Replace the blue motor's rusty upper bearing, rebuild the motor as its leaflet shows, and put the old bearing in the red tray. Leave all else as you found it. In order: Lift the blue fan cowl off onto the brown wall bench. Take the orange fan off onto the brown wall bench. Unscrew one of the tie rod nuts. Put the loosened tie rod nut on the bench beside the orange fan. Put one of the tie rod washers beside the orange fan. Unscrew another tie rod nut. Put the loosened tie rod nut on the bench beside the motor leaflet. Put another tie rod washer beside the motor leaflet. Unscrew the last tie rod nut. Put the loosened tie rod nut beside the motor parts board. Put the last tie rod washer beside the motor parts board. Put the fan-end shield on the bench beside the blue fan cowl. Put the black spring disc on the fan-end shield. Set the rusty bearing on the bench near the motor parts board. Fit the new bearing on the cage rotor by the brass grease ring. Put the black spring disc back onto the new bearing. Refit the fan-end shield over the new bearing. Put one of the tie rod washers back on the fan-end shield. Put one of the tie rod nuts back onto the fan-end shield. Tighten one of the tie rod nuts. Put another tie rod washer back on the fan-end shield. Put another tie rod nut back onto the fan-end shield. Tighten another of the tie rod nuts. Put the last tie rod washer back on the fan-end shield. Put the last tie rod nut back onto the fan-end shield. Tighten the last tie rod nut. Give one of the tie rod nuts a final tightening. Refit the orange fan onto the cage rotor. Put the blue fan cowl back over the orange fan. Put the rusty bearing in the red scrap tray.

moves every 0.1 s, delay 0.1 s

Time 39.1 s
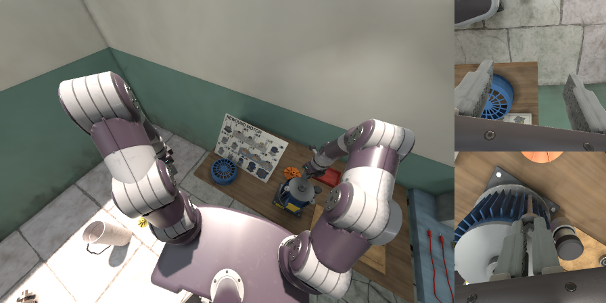C555 R602684340500600500597500523012e584569306 L431660339500600500427500569080e447543306

R500499498500475500500
R500499498500454500500
R500499499500444500500
R500499499500442500500
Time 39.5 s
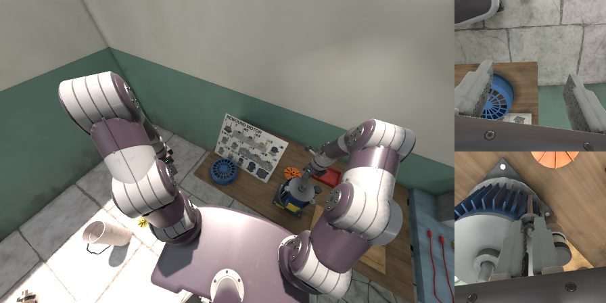C555 R602684340500600500583500555012e584569306 L431660339500600500427500569080e447543306

R500499499500441500500
R500499499500442500500
R500499499500441499500
R500499499500441499500
